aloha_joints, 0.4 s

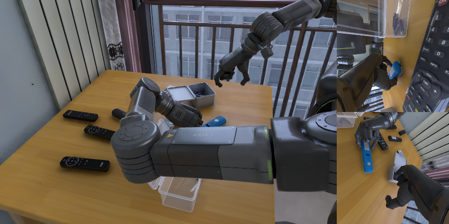R joints 118 54 -106 129 71 -62 41, 444 -150 109, 1 -16 -99, 78 62 -9, 41, tips 15 8 117, 15 85 118, 6 44 74, -10 40 66, -22 39 59. L joints 86 28 -88 76 131 -90 -154, 451 47 18, -6 -64 -77, 100 -9 -1, 18, tips 11 -30 122, 14 -82 124, 7 -44 63, -10 -43 56, -22 -42 51. Torso joints 173. Base. Camera 51 587 573, 57 -59 -58, -74 -67 -5
[1.507, 0.494, -1.543, 1.328, 2.292, -1.579, -2.695, 0.19, 0.011, -0.030, 0.122, 0.014, -0.082, 0.124, 0.007, -0.044, 0.063, -0.010, -0.043, 0.056, -0.022, -0.042, 0.051, 2.055, 0.939, -1.844, 2.250, 1.236, -1.074, 0.708, 0.43, 0.015, 0.008, 0.117, 0.015, 0.085, 0.118, 0.006, 0.044, 0.074, -0.010, 0.040, 0.066, -0.022, 0.039, 0.059, 0.173, 0.000, 0.000, 0.000]

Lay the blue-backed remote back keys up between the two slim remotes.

[1.497, 0.540, -1.537, 1.364, 2.285, -1.571, -2.691, 0.36, 0.015, -0.016, 0.124, 0.015, -0.085, 0.125, 0.007, -0.044, 0.072, -0.010, -0.040, 0.062, -0.021, -0.039, 0.056, 2.098, 1.095, -1.752, 1.991, 1.864, -1.174, -0.348, 0.43, 0.015, 0.009, 0.116, 0.015, 0.085, 0.118, 0.006, 0.044, 0.074, -0.010, 0.040, 0.066, -0.021, 0.039, 0.059, 0.173, 0.000, 0.000, -0.001]
